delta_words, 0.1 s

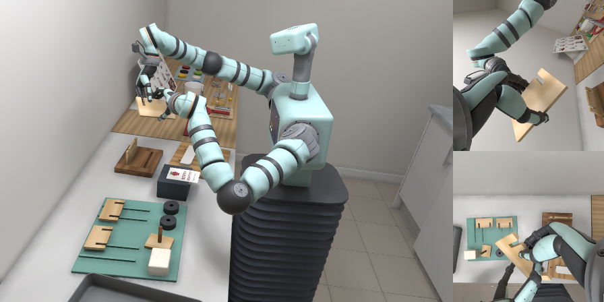R -192 485 1152, 41 61 -68, -53 76 37, 2, tips 13 33 105, 18 48 105, 3 47 104. L -159 505 1144, -58 74 35, 27 58 -77, 63, tips 17 -2 104, 18 -79 106, 4 -77 106. Base. Camera 1710, 6 48 87, 99 -13 0

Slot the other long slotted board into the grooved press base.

R right 0 tipaway 0 close 2t501523489i499487495m501491496 L right 1 up 1 near 1 tipaway 0 open 1t500501500i500499500m500499500 B500500500
